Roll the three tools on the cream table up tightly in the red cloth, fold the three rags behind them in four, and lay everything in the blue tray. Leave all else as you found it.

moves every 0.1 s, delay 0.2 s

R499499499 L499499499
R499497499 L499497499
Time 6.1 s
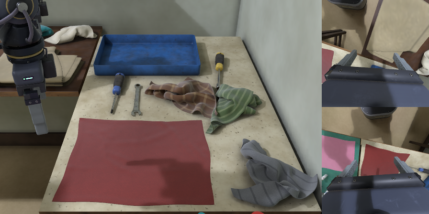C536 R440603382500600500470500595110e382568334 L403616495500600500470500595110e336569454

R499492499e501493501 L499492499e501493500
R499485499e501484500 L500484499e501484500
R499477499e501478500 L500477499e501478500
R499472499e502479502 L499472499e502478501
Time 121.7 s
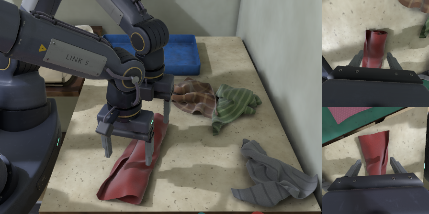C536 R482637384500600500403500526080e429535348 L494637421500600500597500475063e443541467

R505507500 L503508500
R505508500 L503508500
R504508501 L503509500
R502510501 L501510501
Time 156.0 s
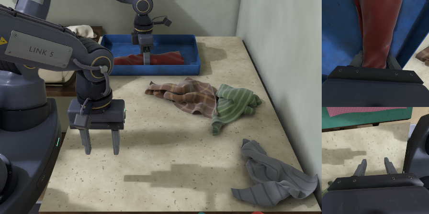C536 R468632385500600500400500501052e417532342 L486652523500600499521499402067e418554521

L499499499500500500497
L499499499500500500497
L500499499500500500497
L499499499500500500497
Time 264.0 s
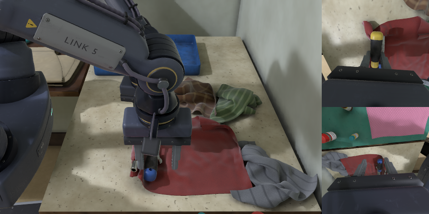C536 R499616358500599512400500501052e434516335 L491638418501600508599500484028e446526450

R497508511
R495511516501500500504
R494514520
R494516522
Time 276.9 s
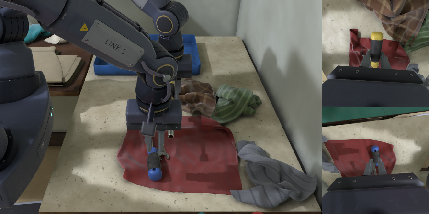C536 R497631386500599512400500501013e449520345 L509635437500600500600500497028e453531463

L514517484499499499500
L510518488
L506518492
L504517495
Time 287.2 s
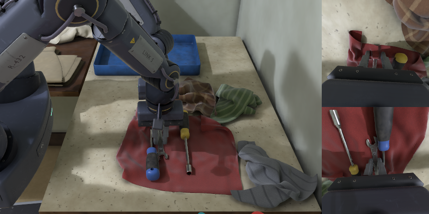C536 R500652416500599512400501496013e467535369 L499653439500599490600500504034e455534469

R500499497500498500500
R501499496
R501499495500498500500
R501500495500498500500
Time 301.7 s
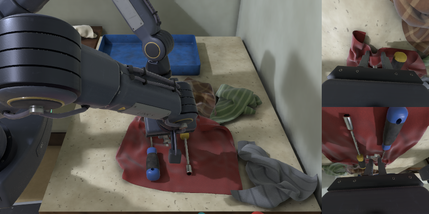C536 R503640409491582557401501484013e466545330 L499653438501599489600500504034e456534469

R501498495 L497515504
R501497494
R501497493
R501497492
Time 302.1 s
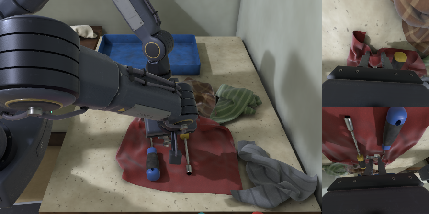C536 R503640408491581557401501484013e465545329 L499653438501599489600500504034e456534469

R501496492
R501496492
R501496492
R502497491 L496516506
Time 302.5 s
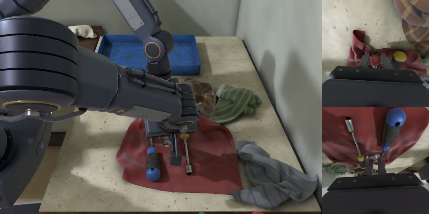C536 R503639407491581558401501484013e465545328 L500653437501599488600499503034e456534469

R502496490
R502496490
R502496490
R503496489
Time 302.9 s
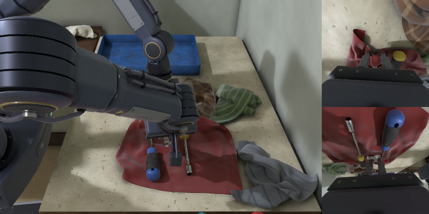C536 R503639407491581558401501484013e464545327 L500653436501599488600499503034e456535469

R503496489
R503496489
L495517510503499501500
L495517511
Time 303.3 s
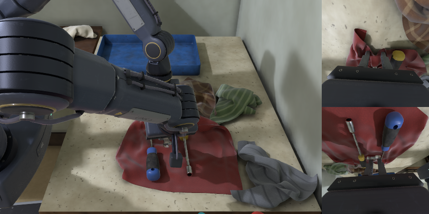C536 R503639406491581558401500483013e464545327 L500653436501599487600499503033e456535469

R500500500499500500500
hold
hold
R501498497
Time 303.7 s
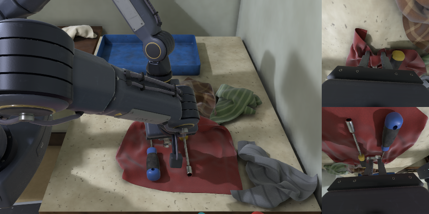C536 R503639407490580559401500483013e465546327 L500653436501599488600499504034e456535469

hold
hold
R501499499497501500500
R501499500
R500499502498500499500
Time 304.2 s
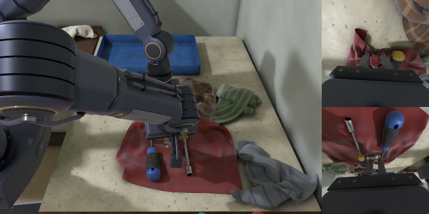C536 R503639406490581559401500483013e465546328 L500653436501599488600499504034e456535468

R500500503
R499500503
R499501504
R499501504
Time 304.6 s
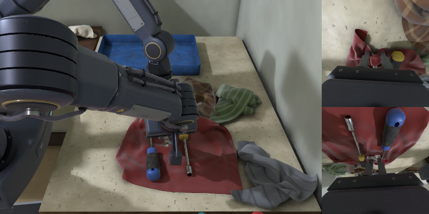C536 R503639408491581557401501484013e465545329 L500653437501599489600499504034e456535468

R499501505
R499501505
R498501505
R498499504
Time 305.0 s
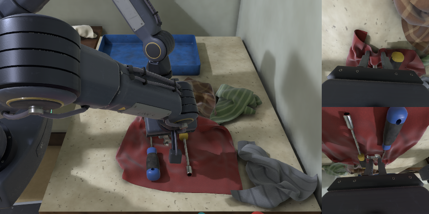C536 R503640409491582557401501484013e466545330 L500653437501599489600499504034e456535468

R499496503
R500494503
R500494502
R499495502
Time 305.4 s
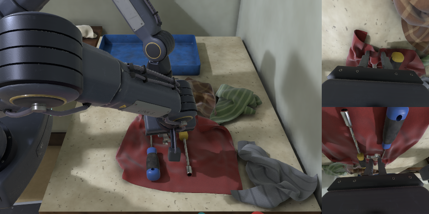C536 R503639410491582557401501484013e466545331 L500653437501599489600499504034e456534468

R499495502
R499494502
R500494501
R500494501
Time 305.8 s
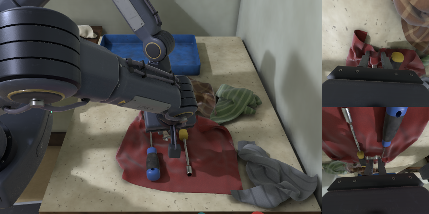C536 R503637411491582557401501484013e465543331 L500653437501599489600499504034e456534468

R500495502
R500495502
R500494502
R499494501
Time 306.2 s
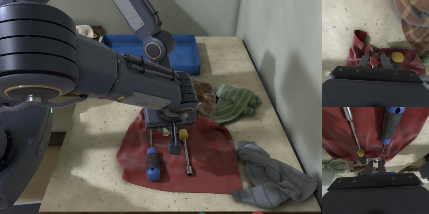C536 R503636411491582557401501484013e465542331 L500653437501599489600499504034e456534468

R499494501
hold
hold
hold
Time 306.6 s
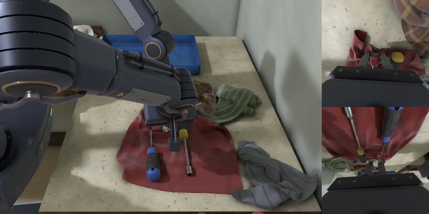C536 R503634412491582557401501484013e464542332 L500653437501599489600499504034e456534468

R500498500500502503500
R500498500499506507500
R500498499498509510500
R500498499498510511500
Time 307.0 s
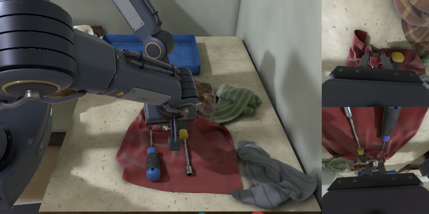C536 R503634412490582557401496487013e464542332 L500653437501599489600500504034e456534468

R500498499498510512500
R500498499498511512500
R500498499497511511500
R500498499497510511500
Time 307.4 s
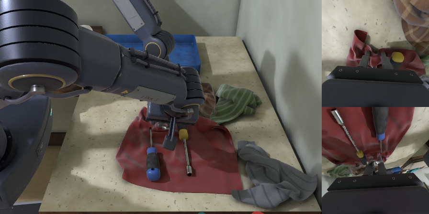C536 R503634411484581556402478504013e465542334 L500653437501599489600500504034e456534468

R500498499498510511500
R500498498498511512500
R500497498498511512500
R500497498498510511500
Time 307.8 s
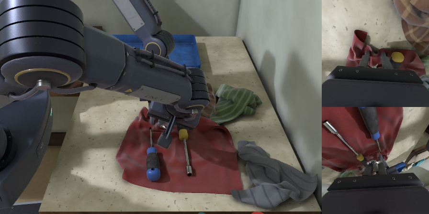C536 R503634411480580556408465517013e466542336 L500653437501599489600500504034e456535468

R500497498498510511500
R500497498497510512500
R500497497497511512500
R500497497498511512500
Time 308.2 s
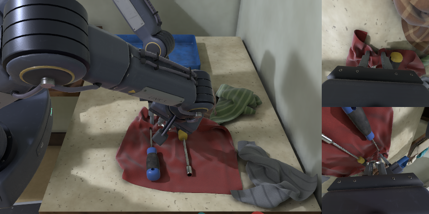C536 R503633412476578557418452531013e467542338 L500653437501599489600500504034e456535469

R500497497498511512500
R501497496497510512500
R501497496497510512500
R501497496497510512500
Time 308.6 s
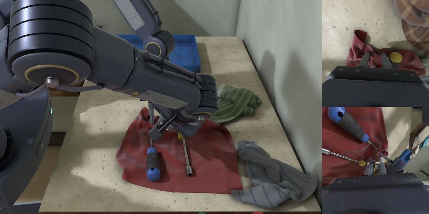C536 R503633412472576559432441544013e468543339 L500653437501599488600500504034e456535469

R500497496497511512500
R500497496497510511500
R501497496497510511500
R501496495497510512500
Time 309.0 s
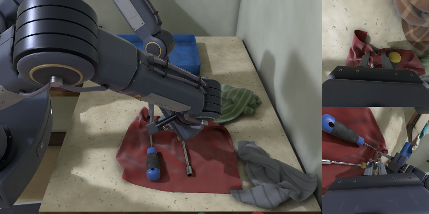C536 R503633412469573561449433554013e469544340 L500653437501599488600500504034e456534469

R501496495497511512500
R501496495498510512500
R501496495498510512500
R501496495498510512500
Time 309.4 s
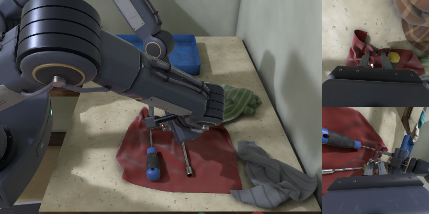C536 R503633412467570564469428562013e470544341 L500653437501599488600500504033e456535469

R501496496498509510500
hold
R501496495499501502500
R500498496
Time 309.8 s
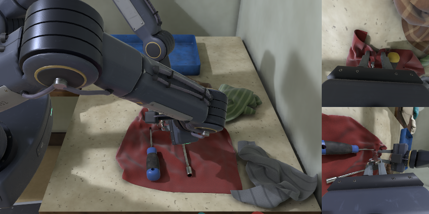C536 R503633411466567567485426566013e470545341 L500653437501599488600500504034e456534469

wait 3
L495516506
L495512506
L495508507
L495506507
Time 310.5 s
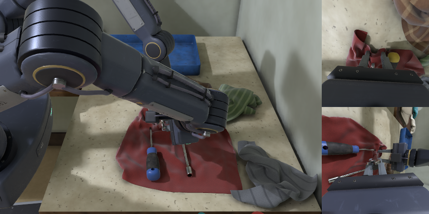C536 R503633411466567566486427566013e470545341 L500653437501599489600500504034e456534468

L496505506
hold
L497504504
hold
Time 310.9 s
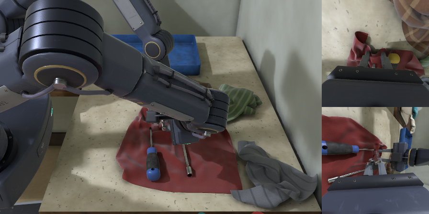C536 R503632411466567566486427566013e470545341 L499653438501599489600500504034e455534469

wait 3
L498503503
R499499498500498499500
R499499498500497497500 L498504503
R499500498500495495500
R499500498500492493500
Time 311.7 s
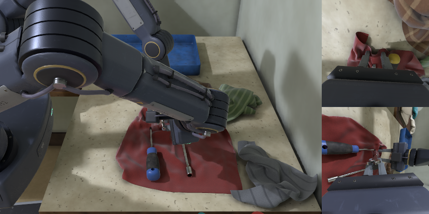C536 R503632411466567566483426566013e470544340 L499653438501599489600500504034e455534469

R499501498501489490500 L498503503
R499501498501488489500
R498501498501488488500
R498501498501488488500
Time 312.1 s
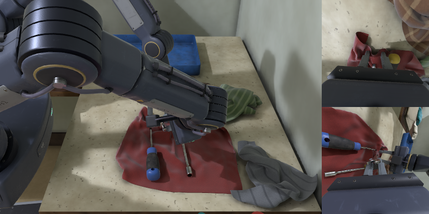C536 R503633411466570563466429561013e470544340 L499653438501599489600500504034e455534469

R499501498501488488500
R499501499500488489500
R499501499500488488500
R499501499501488488500
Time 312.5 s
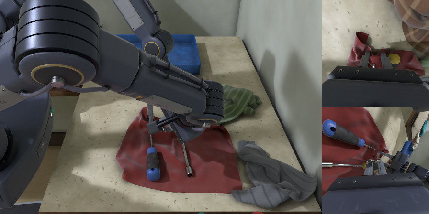C536 R503634410469574559445435552013e469543340 L499653438501599489600500504034e455534469

R499501498501488488500
R499501498501488488500
R499501498501488488500
R499501499501488488500
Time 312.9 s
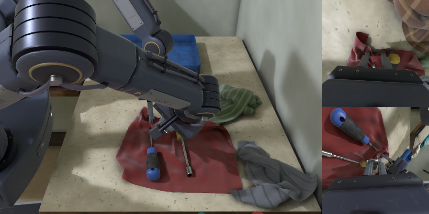C536 R503634410472578556428444541013e468542340 L499653438501599490600500504034e455534469

R499501499501488487500
R499501499501488488500
R499501499501488488500
R499501499501488488500
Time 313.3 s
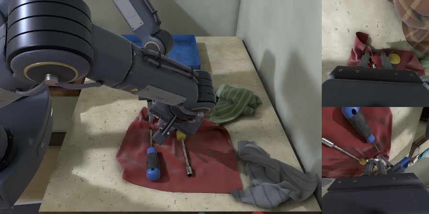C536 R503635410476581554414457526013e467541338 L499653438501599490600500504034e455534469

R499501499501488488500
R500501499501488488500
R500500500501488488500
R500500500501489487500
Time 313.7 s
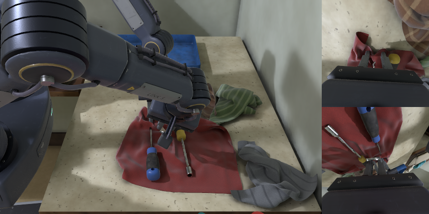C536 R503636410481583552405472510013e466541337 L499653438501599490600500504034e455534469

R499500500501489488500
R499501500501489489500
R499501500500489490500
R499502499499491491500
